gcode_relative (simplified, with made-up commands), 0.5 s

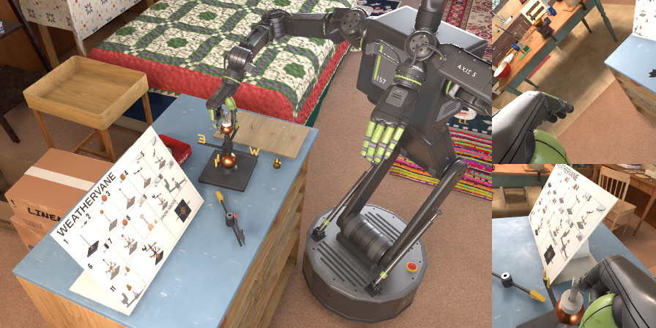R 511 -278 189, 9 47 -88, 99 -15 2, 19, tips 15 21 124, 15 66 125, 6 45 63, -10 43 56, -22 41 51. L 383 178 390, 0 0 -100, -95 -31 0, 96, tips 15 12 123, 21 -106 124, 4 -106 125, -13 -107 122, -28 -104 102. Base. Camera 1077 639 1059, -42 -59 -69, -81 58 -1

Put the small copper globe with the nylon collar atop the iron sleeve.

T1 G91 G1 X-0.2 Y-0.1 Z-12.9 A0.0 B0.0 C0.0 S3.8
T1 M100 (thumb) -1.6 -12.8 3.0
T1 M100 (index) -1.9 11.8 3.9
